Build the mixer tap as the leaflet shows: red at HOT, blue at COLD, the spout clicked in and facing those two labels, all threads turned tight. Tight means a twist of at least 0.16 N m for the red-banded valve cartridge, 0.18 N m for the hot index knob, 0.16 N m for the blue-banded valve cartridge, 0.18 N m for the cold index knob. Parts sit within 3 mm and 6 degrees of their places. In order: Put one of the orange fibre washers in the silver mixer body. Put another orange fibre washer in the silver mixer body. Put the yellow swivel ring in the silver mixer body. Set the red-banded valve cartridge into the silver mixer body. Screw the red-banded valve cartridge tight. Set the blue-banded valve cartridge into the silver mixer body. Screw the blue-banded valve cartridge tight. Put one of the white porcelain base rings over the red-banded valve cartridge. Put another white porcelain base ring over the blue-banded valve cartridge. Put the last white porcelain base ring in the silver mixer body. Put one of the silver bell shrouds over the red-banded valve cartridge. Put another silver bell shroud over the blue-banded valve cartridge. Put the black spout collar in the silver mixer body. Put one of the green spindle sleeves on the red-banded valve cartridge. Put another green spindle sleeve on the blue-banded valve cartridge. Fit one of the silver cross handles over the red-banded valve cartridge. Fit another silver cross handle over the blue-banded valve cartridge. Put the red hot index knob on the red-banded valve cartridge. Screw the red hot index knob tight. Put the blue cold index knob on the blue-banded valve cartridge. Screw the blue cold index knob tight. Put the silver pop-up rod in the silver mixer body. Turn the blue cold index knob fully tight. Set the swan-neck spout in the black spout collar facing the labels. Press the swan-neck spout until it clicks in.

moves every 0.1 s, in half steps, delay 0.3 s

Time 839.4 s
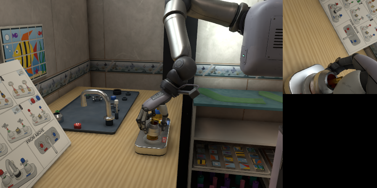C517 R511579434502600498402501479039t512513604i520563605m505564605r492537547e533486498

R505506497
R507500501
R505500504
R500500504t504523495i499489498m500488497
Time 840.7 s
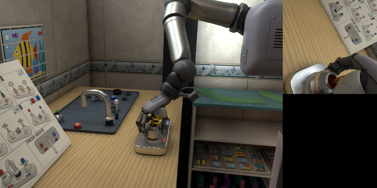C517 R511581434502600498402501479038t513514605i520564605m504565605r492537547e533487497

R502488499
hold
Rt501523495m501488497
hold
hold
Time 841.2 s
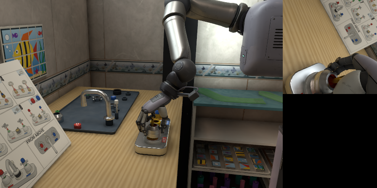C517 R511580434502600498402502479038t513514605i520564605m504565605r492537547e533487498

R502502499497500499500
R502506499496500497500
R502508499
R503506496
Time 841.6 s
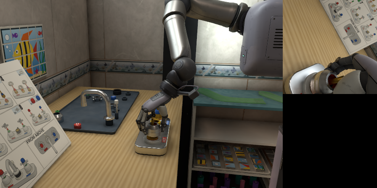C517 R511579434502600498402502479039t512514605i520564605m505565605r492537547e533486498

R504504495
R505502497
R507502501
R506502503499500498500
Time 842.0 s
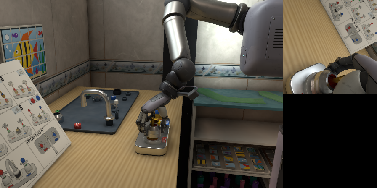C517 R511580434503600497402502479039t512514605i520564605m505565605r492537547e533487498

R505502504
R502502504
R500502504t504522495i499488498
R497502504
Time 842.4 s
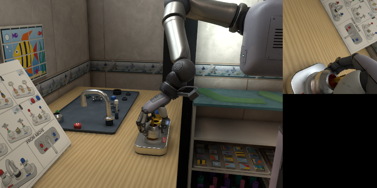C517 R511580434503600496402502479038t511514605i520564605m505566605r492537547e533487498

R497502499
R496502497
R498502496
R499502494
